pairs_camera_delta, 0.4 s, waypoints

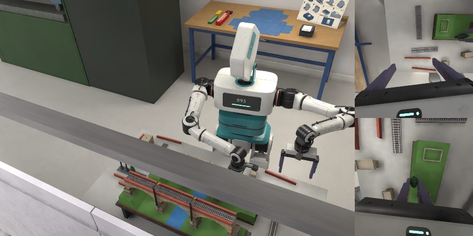R 307 368 1648, 8 76 64, -52 58 -63, 25. L 569 263 1519, 8 76 65, -94 -16 30, 128. Base. Camera 1444, -8 -76 -64

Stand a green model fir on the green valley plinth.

R: position x=+1 y=+11 z=+9 grip=-3 | L: position x=+0 y=+0 z=+0 | base forward=+0 left=+0 turn_left=+0.0
